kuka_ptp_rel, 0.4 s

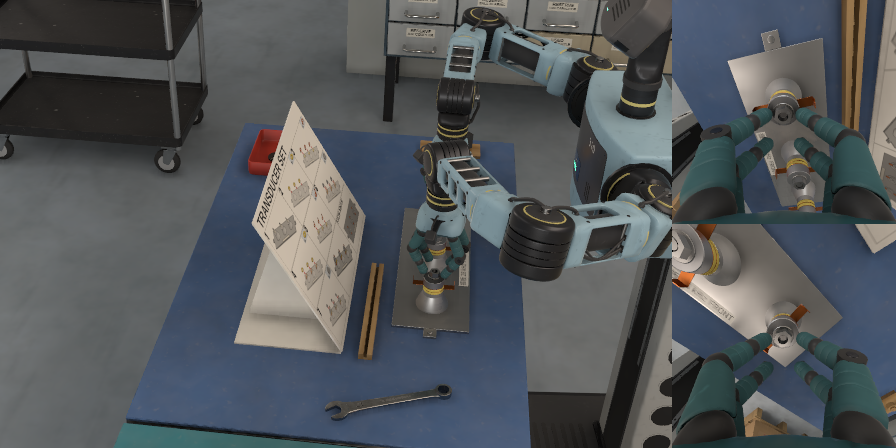R joints 97 47 -91 128 -84 90 -47, 356 -122 88, 0 0 -100, 61 -79 0, 25, tips 18 -20 131, 19 21 132, -19 19 131, -19 -20 131. L joints 110 41 -105 119 -78 81 57, 390 112 87, 0 0 -100, 95 -31 0, 23, tips 19 20 131, 19 -20 131, -19 -20 131, -19 20 131. Torso joints 592. Base. Camera 565 1517 1164, 1 -82 -58, -100 -2 2

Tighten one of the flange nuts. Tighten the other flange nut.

R: PTP_REL {A1 -1.79, A2 -0.43, A3 1.48, A4 -3.14, A5 -0.85, A6 1.13, A7 -52.30}
R: GRIP(24.6)
L: PTP_REL {A1 2.38, A2 -0.57, A3 -3.14, A4 -2.85, A5 1.67, A6 -1.58, A7 46.47}
L: GRIP(23.2)
